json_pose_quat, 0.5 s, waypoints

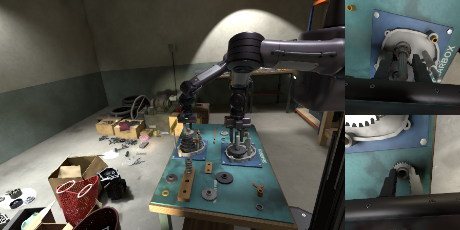R 630 -144 30, 0 0 -100, 100 0 0, 21. L 364 -17 66, 0 0 -100, -99 -12 0, 36. Base. Camera 439 776 508, 27 -90 -35, -96 -25 -10
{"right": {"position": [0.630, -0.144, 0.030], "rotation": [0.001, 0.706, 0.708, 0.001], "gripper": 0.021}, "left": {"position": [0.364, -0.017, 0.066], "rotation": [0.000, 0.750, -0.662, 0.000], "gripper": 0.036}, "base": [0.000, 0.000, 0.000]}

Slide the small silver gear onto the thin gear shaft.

{"right": {"position": [0.565, -0.115, 0.084], "rotation": [0.001, 0.705, 0.709, 0.001], "gripper": 0.012}, "left": {"position": [0.368, -0.003, 0.153], "rotation": [0.001, 0.748, -0.664, 0.001]}}
